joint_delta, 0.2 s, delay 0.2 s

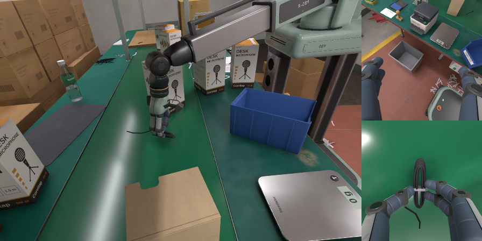R joints 69 78 257 -1 -73 -44, 290 -812 792, 2 -9 -100, 91 -41 5, 15, tips 0 -21 145, 12 13 146, -12 11 146. L joints -6 105 9 33 -78 40, 549 -17 1102, 35 -58 -74, -84 -54 2, 126, tips 0 75 145, 12 -74 147, -12 -74 147. Torso joints 665. Camera 848 -739 1210, -83 0 -56, 5 100 -8

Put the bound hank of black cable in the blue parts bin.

R500513495500487500485t500509497i500494498m500494498
